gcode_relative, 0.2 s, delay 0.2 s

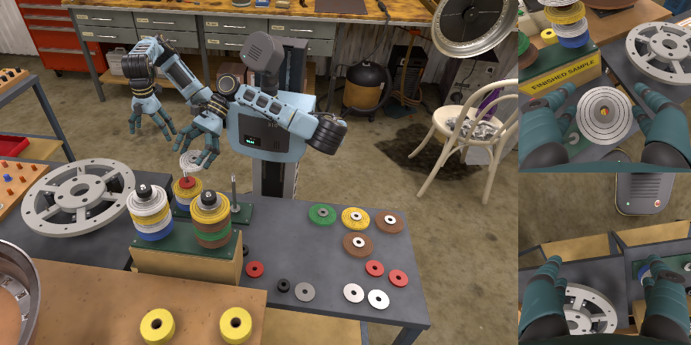R 329 -316 984, 0 0 -100, 0 100 0, 112, tips 19 -66 131, 19 66 131, -19 66 131, -19 -66 131. L 441 -121 1013, 71 -29 -65, -38 -92 -1, 78, tips 19 47 131, 19 -47 131, -19 -48 131, -19 48 131. Base. Camera 1088 273 1610, -71 -21 -67, -29 96 1

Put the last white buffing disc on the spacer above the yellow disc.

T2 G91 G1 X0.8 Y-1.5 Z-7.9 A0.0 B0.1 C0.6 S78.2
T2 M100 (ring) 0.0 -1.6 0.9
